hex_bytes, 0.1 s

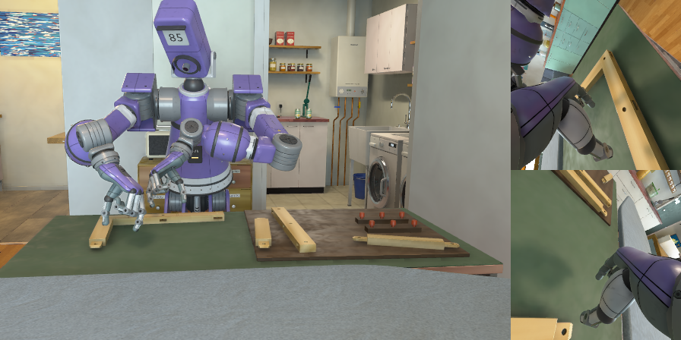R -312 316 1083, -16 96 -25, 97 10 -23, 42, tips 15 8 124, 15 86 125, 6 43 74, -10 40 66. L -242 315 1305, 24 88 -42, 90 -5 43, 50, tips 15 -2 124, 15 -92 125, 7 -43 74, -10 -40 66. Base. Camera 1243, 0 17 99, 100 -1 0

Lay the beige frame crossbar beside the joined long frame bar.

8008008008008008009168008008008008008008008008008008008007418D88787B97E57A977A800800800800800800800800800800800800800800800
